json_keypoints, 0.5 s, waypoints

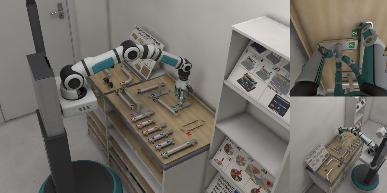R 769 -35 98, 0 1 -100, -61 79 0, 21, tips 0 -16 146, 89 -29 145, 11 15 146, -12 16 146, -100 -32 140. Base. Camera -228 -1590 1488, 34 72 -60, 91 -42 1
{"arm": {"points": [768.7, -35.5, 217.9, 781.7, -50.9, 97.8, 756.7, -18.5, 97.9], "thumb": [0.0, -16.5, 145.5], "index": [89.1, -29.2, 145.0], "middle": [10.9, 15.3, 146.0], "ring": [-12.1, 16.0, 146.4], "little": [-99.8, -32.5, 140.1]}, "base": [0.0, 0.0, 0.000]}

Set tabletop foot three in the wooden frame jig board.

{"arm": {"points": [692.9, -41.5, 259.7, 717.1, -71.4, 139.6, 669.5, -10.0, 139.9], "thumb": [0.0, -36.3, 146.4], "index": [110.2, -35.8, 131.3], "middle": [21.9, 30.0, 147.0], "ring": [-20.9, 29.5, 146.9], "little": [-111.7, -36.1, 130.5]}}
